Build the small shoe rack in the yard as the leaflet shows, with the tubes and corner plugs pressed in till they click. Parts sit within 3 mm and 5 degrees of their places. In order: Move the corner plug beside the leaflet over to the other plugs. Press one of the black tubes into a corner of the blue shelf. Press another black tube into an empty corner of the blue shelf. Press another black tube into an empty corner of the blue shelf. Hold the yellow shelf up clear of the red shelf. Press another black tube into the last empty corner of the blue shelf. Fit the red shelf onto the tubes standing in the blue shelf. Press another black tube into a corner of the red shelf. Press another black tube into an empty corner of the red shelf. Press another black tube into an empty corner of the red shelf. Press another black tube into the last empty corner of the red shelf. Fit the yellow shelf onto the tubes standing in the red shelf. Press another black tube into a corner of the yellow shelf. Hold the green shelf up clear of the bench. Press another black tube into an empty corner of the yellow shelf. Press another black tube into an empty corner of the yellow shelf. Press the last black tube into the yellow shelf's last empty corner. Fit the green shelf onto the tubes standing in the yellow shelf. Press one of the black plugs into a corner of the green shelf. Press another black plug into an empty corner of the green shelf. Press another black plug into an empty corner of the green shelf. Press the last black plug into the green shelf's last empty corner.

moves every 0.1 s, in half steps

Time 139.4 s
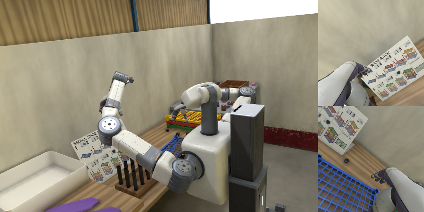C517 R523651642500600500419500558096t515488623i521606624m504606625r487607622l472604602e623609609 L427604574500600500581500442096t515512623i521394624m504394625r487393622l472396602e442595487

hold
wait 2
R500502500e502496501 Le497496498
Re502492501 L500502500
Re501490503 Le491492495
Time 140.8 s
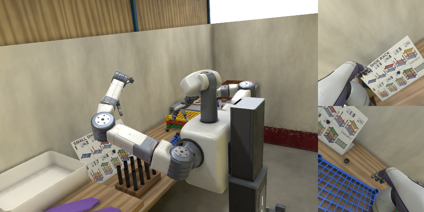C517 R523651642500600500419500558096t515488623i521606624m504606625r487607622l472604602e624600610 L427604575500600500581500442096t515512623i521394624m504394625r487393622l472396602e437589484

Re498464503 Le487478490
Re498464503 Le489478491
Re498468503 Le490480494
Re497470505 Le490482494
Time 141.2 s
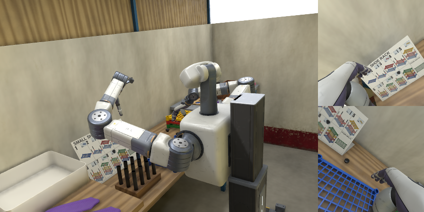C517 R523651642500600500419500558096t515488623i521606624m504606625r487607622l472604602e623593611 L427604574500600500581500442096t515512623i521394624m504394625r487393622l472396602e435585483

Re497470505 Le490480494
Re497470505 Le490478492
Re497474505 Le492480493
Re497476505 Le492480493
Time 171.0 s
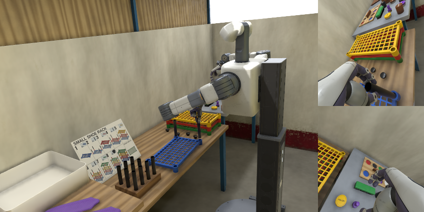C517 R613618782500600500432500573060t515509624i524584625m506584625r490540566l479539560e683567703 L556663666499600500515500401014t515468624i524439625m506440625r490457556l478458551e505610579

hold
L500500500
hold
hold
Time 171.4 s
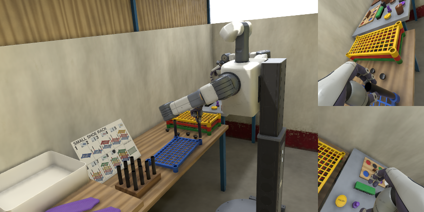C517 R613617782500600500432500573060t515509624i524584625m506584625r490540566l479539560e683566703 L557664666500600500515500401014t515468624i524439625m506440625r490457556l478458551e505611579

L501508498501500503500
L500516496501500507500
L500520496
L500520500
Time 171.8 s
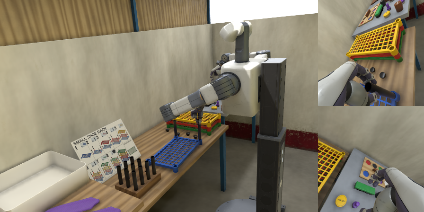C517 R613617782500600500432500573060t515509624i524584625m506584625r490540566l479539560e683566703 L557666666496600500515501401014t515468624i524439625m506440625r490457556l478458551e506612579

L500524500
L500526500
L500518500
hold
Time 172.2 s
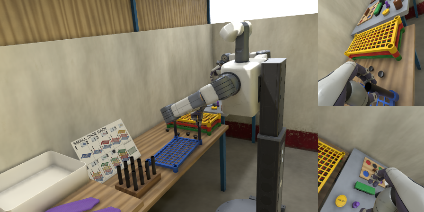C517 R613618782500600500432500573060t515509624i524584625m506584625r490540566l479539560e683566703 L557670666496600500515501401014t515468624i524439625m506440625r490457556l478458551e507614579

hold
hold
L500512500504500500500t500489497i499505499m500506498
L499528497512500500500t500501500i500501500m500501500
L497558496522500498500t500502500i500498500m500498500
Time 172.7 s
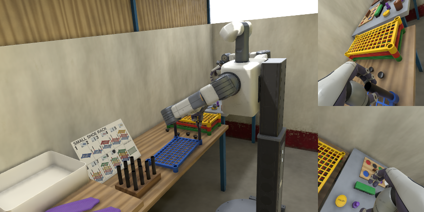C517 R613618782500600500432500573060t515509624i524584625m506584625r490540566l479539560e683566703 L557672666496600504515504401015t515469624i524439625m506440626r490457556l478458551e507616577

L498582495526500498500t500504500i500496500m500496500e518560448
L501588494519500499500i500496500e522554460
L500572496507500499500m500497500
L501554498498500499500m500497500r500502504l500501503
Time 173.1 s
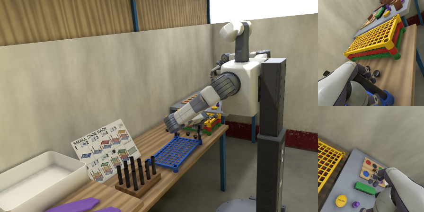C517 R613617782500600500432500573060t515509624i524584625m506584625r490540566l479539560e683566703 L557686667497599517515517402023t515473624i524434625m506436625r490457556l478458551e511625570

L499550493494500499500r500501503
L497552489
Lr500500502l500500502
Ll500500502
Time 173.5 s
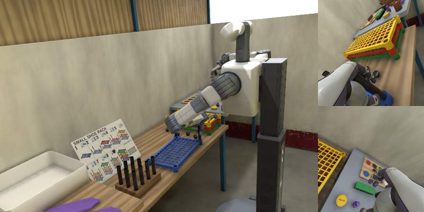C517 R613617781500600501432499573060t515509624i524584625m506584625r490540566l479539560e683566703 L557687666499599517514517402024t515473624i524434625m507434626r490458559l478459554e511626570

L498550492r500500502
Lr500500502l501502503
L498544492t500495500i500505500m500506500r500502506l501502504
L497532494495498502500l501501504
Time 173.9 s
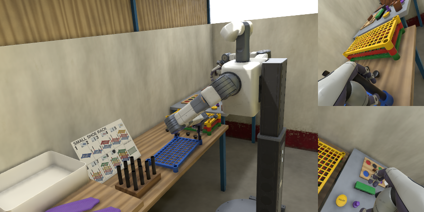C517 R613617781500600501432500573060t515509624i524584625m506584625r490540566l479539560e683566703 L557687666499599517514517402021t515472624i524436625m507437626r490459564l478461558e511626570

L496520495i500505500m500506500
L497508498498500503500t500501500i499505500m500501500
L497500498i500505500e496494503
L498498499t500497500i499501500m500503499e496494503
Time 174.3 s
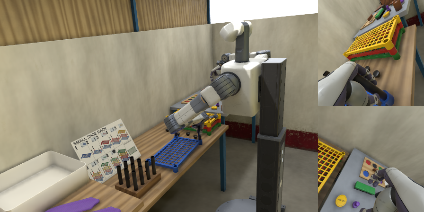C517 R613618782500600500432500573060t515509624i524584625m506584625r490540566l479539560e683566703 L557686666498599517514517402018t515472625i524440626m507438626r490460566l479461560e511626570

L498496499500498500500t500491498i499503498m500505498r500500499l500500499e496494503
L500492500t501486496i498506497m499507497r500500497l500500497
L500490500t501486496m499507497l501500497
R500500500 Lr500500497
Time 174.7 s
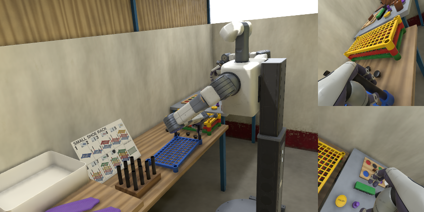C517 R613617782500600500432500573060t515509624i524584625m506584625r490540566l479539560e683566703 L557685666498599517515517403015t515470624i524440625m506440626r490460564l479461557e510625570

L500496500i499507498r500500497l501499498
Lm500507497r500500497l501500498
Lr500500497l500500498
Lr500500497l500500498
hold
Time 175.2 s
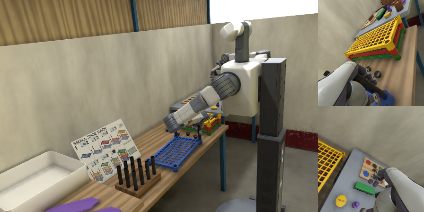C517 R613617782500600500432500573060t515509624i524584625m506584625r490540566l479539560e683566703 L557685666498599517515517403015t515470624i524440625m506440625r490460560l479460554e510625570

R498500499 Lt501486496r500499497l500499498
R491500495500496500500
R477498487497490501500
R460494478497482501500 Lr500499499l500499498
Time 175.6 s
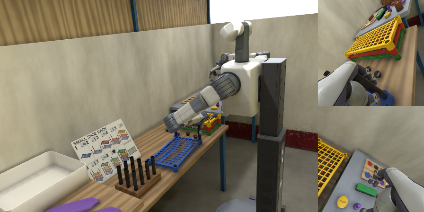C517 R610617780500600499429500570060t515509624i524584625m506584625r490540566l479539560e683569703 L557685666498599517515517403015t515470624i524440625m506440626r490460557l479459552e510625570

R447488473497478501500e474580518
R440480471500476500500 Lt501485496r500499499
R443474475503478499500 Lr499499499
R458480481503482499500 Lm500508497r499499499
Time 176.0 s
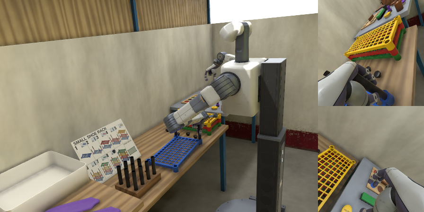C517 R599613775500600500419500559060t515509624i524584625m506584625r490540566l479539560e677582706 L557685666498599517515517403015t515470624i524440626m506440626r490458556l478459551e510625570

R476488489
hold
hold
hold
hold
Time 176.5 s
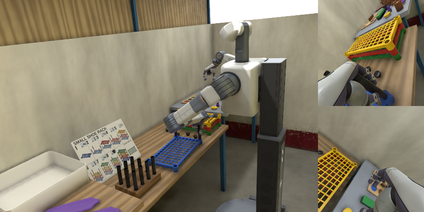C517 R598612774500600500418500557060t515509624i524584625m506584625r490540566l479539560e675585707 L557685666498599517515517403015t515470625i524440626m507440626r490458556l478458551e510625570

R488518493t500494500i500506500m501506500 L500504500t501489497i499505498m499506497r500499500
R471538486t500492500i500508500m501508500 L500508500t500496499i500502499m500502499
R453566478 Lt500501500i500499500m500499500r500501500
R439582473m500504500 L500500500t500503500i500497500m500497500r500501500
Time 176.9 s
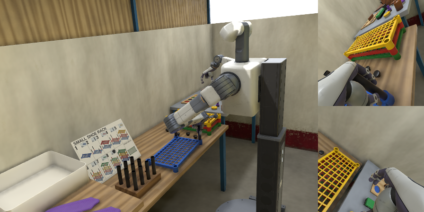C517 R591621772500600500418500557075t515502624i524592625m507591625r490540566l479539560e673588707 L557686666498599517515517403018t515471625i524439626m507439626r490458556l478458551e510625570

R432592469 L500476500496500500500t500505500i500495500m500495500
R430594466 L499448502491500500500t500510499i500488499m500488499r500500503l500501503
R432594467 L498414503485500498500t500506500i500491500m500491500r500501503e474444531
R432596467 L499394502483500497500t500502500m500495500r500501507l501502506e471428539
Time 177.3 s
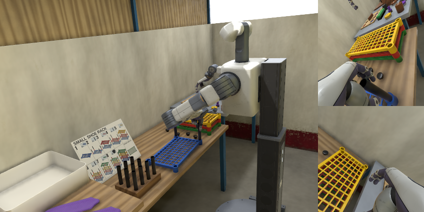C517 R578639765500600500418500557076t515501624i524592625m506592625r490540566l479539560e667598707 L557674666498599510515510402036t515479624i524429625m507428626r490459559l478460553e508620573

R432594469 L498390499481500496500l501501503e471424536
R431594468 L491400491481500496500l500500502
R431594468 L473428467r500500502l500500502
R432592467 L452458439r500500502
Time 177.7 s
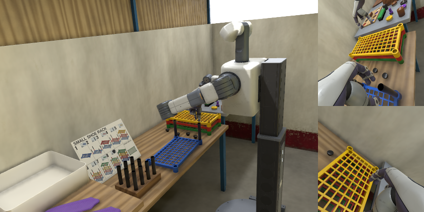C517 R566655760500600500418500557076t515501624i524592625m506592625r490540566l479539560e658610706 L555658664500600501515501401035t515478625i524428625m507428626r490460564l478460556e502607577

R433590468 L432480416497500501500r500500502e449474407
R433586468 L424488405r500500502l500500502e450472392
R447570475 L423490404e456470382
R464550482 L425492404l501500501e465472373
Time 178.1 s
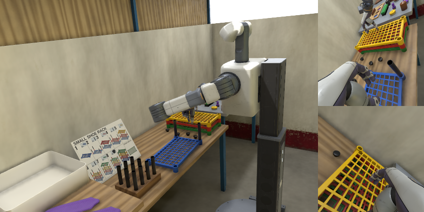C517 R553673754500600500418500557076t515501624i524592625m506592625r490540566l479539560e647620703 L539655644500600500515500401035t515478625i524428625m507428626r490460566l478461559e493603557

R482526492 L425490404e476468370
L422492402e485462363
L422492402500498500500e496460363
L422494402e507458364
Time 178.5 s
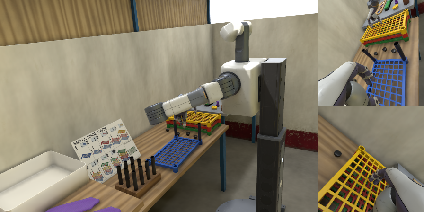C517 R552675753500600500418500557076t515501624i524592625m506592625r490540566l479539560e645621702 L525653625499600500516500401035t515478625i524428625m507428626r490460566l479461559e490596531

L422496402e519458367
L421498403e530458372
L423498404e538458382
L424500403e544454387
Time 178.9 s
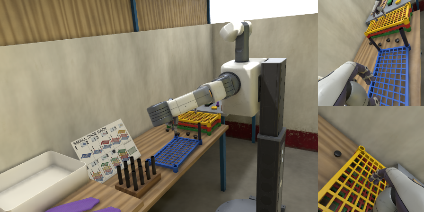C517 R552675753500600500418500557076t515501624i524592625m506592625r490540566l479539560e645621702 L509652606499600500516500401035t515478625i524428625m507428626r490460566l479461559e495588506

L424502403
L421502403
L421504403
L421504403
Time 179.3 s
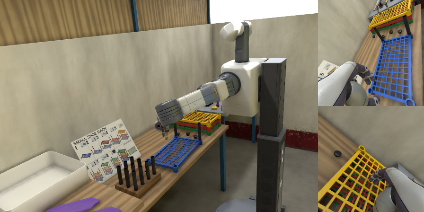C517 R552675753500600500418500557076t515501624i524592625m506592625r490540566l479539560e645621702 L495653588500600500516500401035t515478625i524428625m507428626r490460566l479461559e505581487

L424506403500498500500
L422508402
L428520407
L435534420
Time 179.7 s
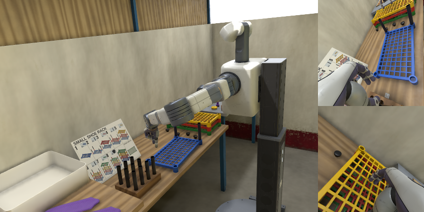C517 R552675753500600500418500557076t515501624i524592625m506592625r490540566l479539560e645621702 L480655569500600501517501402035t515478625i524428625m507428626r490460566l479461559e514577477

L454558442
L473572467
L489572487
L497560496
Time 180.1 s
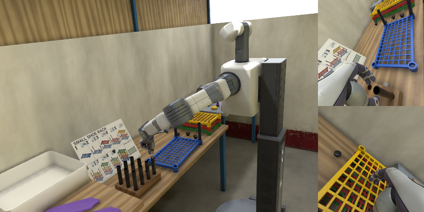C517 R552675753500600500418500557076t515501624i524592625m506592625r490540566l479539560e645621702 L475668563500600500517500401035t515478625i524428625m507429626r490460566l479461559e514579478

L500548500
L502540501
L500526500
hold
